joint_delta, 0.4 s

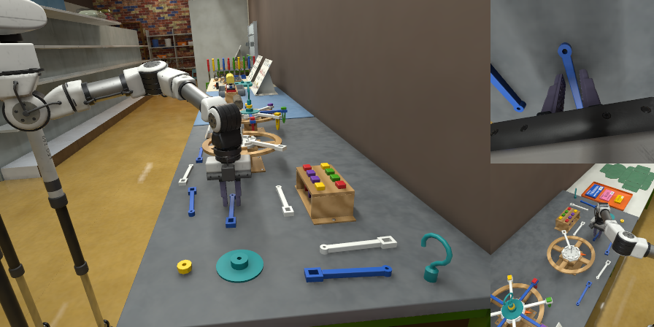R joints -31 100 105 86 79 76 -146, 802 -106 16, 0 0 -100, 100 6 0, 23. Torso joints 606. Base. Camera 896 -827 402, -7 93 -36, 100 5 -6

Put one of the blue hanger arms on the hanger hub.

R499502498501498502501477
